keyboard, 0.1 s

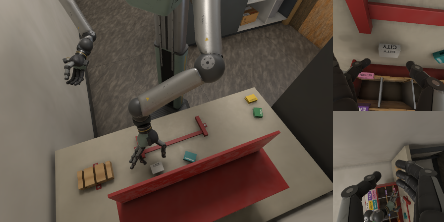R -523 683 631, -20 18 -96, 3 98 17, 30, tips 0 -24 144, 23 23 146, 0 23 147, -23 23 147. L -76 795 247, 20 80 -56, 94 1 34, 73, tips 0 46 145, 23 -103 129, 0 -45 147, -23 -103 129. Base. Camera 858, -2 85 53, 100 2 0

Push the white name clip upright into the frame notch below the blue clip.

L> f1 x2 thumb 0 -2 0 middle 0 3 0
